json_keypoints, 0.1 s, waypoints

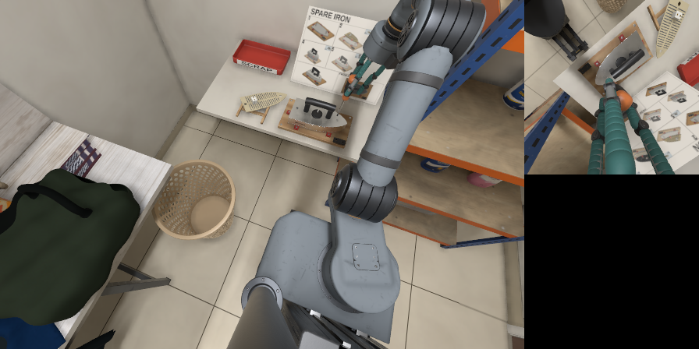R 640 106 243, -3 15 -99, -9 98 15, 38. Base. Camera -4 190 809, 37 14 -92, 36 -93 0
{"arm": {"points": [643.1, 88.1, 362.0, 642.6, 77.6, 239.0, 637.1, 135.0, 247.9]}, "base": [0.0, 0.0, 0.000]}

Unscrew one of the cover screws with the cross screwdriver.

{"arm": {"points": [640.7, 80.5, 347.6, 639.2, 77.3, 225.6, 641.9, 120.8, 232.4]}, "base": [0.3, 0.0, 0.000]}
